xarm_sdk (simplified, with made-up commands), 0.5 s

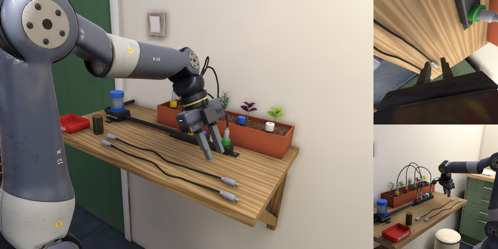R 452 -111 911, 7 -43 -90, 93 -29 21, 27. Base. Camera -72 -377 1210, 77 52 -37, 57 -82 4
arm.set_servo_cartesian([452.3, -111.2, 910.5, 167.0, 22.2, 67.7])
arm.set_gripper_position(211)
base.move(0.0, 0.0, 0.0)

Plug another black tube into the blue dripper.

arm.set_servo_cartesian([433.0, -157.8, 900.0, 179.0, 44.1, 88.8])
